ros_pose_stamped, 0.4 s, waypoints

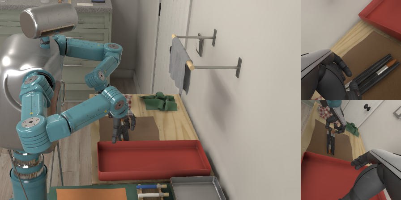R 402 -326 171, 0 0 -100, 56 83 -1, 96, tips 15 -12 123, 21 106 124, 4 106 125. L 412 -34 64, 0 0 -100, -100 -8 0, 7, tips 18 -31 106, 18 -63 108, 7 -43 74. Base. Camera 262 -1662 1019, 15 87 -46, 99 -14 8
right_pose: {position: {x: 0.4021, y: -0.3258, z: 0.1714}, orientation: {x: -0.296, y: -0.955, z: 0.003, w: 0.002}}
right_gripper: {position: 0.0960}
right_thumb: {thumb_x: 0.0150, thumb_y: -0.0120, thumb_z: 0.1231}
right_index: {index_x: 0.0212, index_y: 0.1056, index_z: 0.1242}
right_middle: {middle_x: 0.0041, middle_y: 0.1063, middle_z: 0.1253}
left_pose: {position: {x: 0.4117, y: -0.0343, z: 0.0644}, orientation: {x: -0.736, y: 0.677, z: 0.000, w: 0.001}}
left_gripper: {position: 0.0067}
left_thumb: {thumb_x: 0.0180, thumb_y: -0.0313, thumb_z: 0.1060}
left_index: {index_x: 0.0179, index_y: -0.0628, index_z: 0.1078}
left_middle: {middle_x: 0.0065, middle_y: -0.0432, middle_z: 0.0743}
base: {forward: 0.0000, left: 0.0000, turn_left: 0.000}

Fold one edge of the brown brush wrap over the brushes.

right_pose: {position: {x: 0.4018, y: -0.3256, z: 0.1725}, orientation: {x: -0.296, y: -0.955, z: 0.003, w: 0.001}}
left_pose: {position: {x: 0.4117, y: -0.0342, z: 0.1533}, orientation: {x: -0.736, y: 0.677, z: -0.001, w: 0.001}}
left_gripper: {position: 0.0066}
left_thumb: {thumb_x: 0.0180, thumb_y: -0.0314, thumb_z: 0.1060}
left_index: {index_x: 0.0178, index_y: -0.0627, index_z: 0.1077}
left_middle: {middle_x: 0.0065, middle_y: -0.0433, middle_z: 0.0745}
